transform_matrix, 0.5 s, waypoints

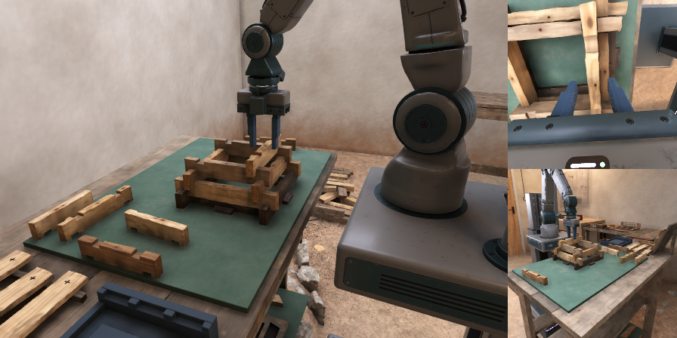R 403 -28 157, -1 1 -100, -100 -7 1, 44. Base. Camera 88 676 423, 40 -83 -40, -90 -43 -2
matrix: 0.069 -0.998 -0.007 0.403 -0.998 -0.069 0.006 -0.028 -0.007 0.007 -1.000 0.157; gripper: 0.044
base: 0.000 0.000 0.000

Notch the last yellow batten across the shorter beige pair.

matrix: 0.069 -0.998 -0.007 0.478 -0.998 -0.069 0.005 0.034 -0.005 0.007 -1.000 0.192
